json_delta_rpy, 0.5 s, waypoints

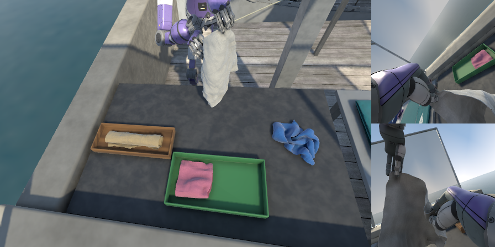R 576 75 1057, 69 63 -36, 72 -52 46, 0, tips 15 46 122, 21 56 125, 5 54 124, -13 51 121. L 648 147 1223, 11 38 -92, -93 -29 -24, 0, tips 14 -41 124, 22 -49 125, 3 -46 125, -13 -47 122. Base. Camera 1306 151 1647, -51 -17 -85, -15 98 -11

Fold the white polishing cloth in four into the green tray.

{"right": {"position": {"x": 0.7, "y": -32.2, "z": 18.0}, "rotation": {"roll": -5.1, "pitch": 2.7, "yaw": 3.9}, "thumb": {"thumb_x": 3.5, "thumb_y": 16.9, "thumb_z": -8.0}, "index": {"index_x": -0.9, "index_y": -14.7, "index_z": -6.1}, "middle": {"middle_x": 0.2, "middle_y": -4.7, "middle_z": -2.1}, "ring": {"ring_x": 0.0, "ring_y": 0.8, "ring_z": 0.0}}, "left": {"position": {"x": -17.6, "y": 9.5, "z": -8.0}, "rotation": {"roll": -7.7, "pitch": -6.5, "yaw": -6.2}, "thumb": {"thumb_x": 3.2, "thumb_y": -26.1, "thumb_z": -12.3}, "index": {"index_x": -3.0, "index_y": 15.9, "index_z": -7.1}, "middle": {"middle_x": 1.9, "middle_y": 6.8, "middle_z": -3.9}, "ring": {"ring_x": 0.0, "ring_y": -0.3, "ring_z": 0.0}}, "base": {"forward": 0.6, "left": 0.6, "turn_left": 0.0}}
